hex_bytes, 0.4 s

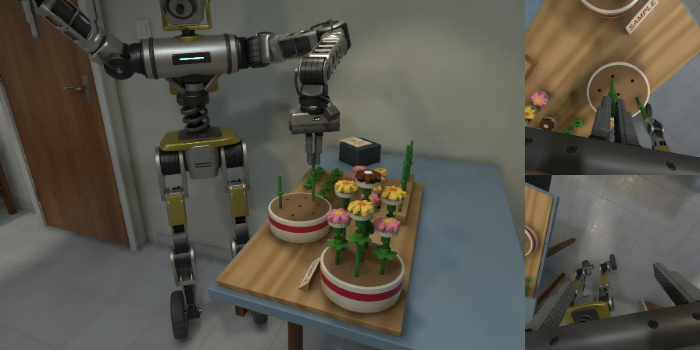R -433 20 885, 0 100 0, -98 0 -20, 110. L 110 335 856, 0 100 0, -100 0 -10, 7. Base. Camera 572, -2 40 92, 100 4 0

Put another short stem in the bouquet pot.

80080080080080080000081580C8FA800800800F2E800800800
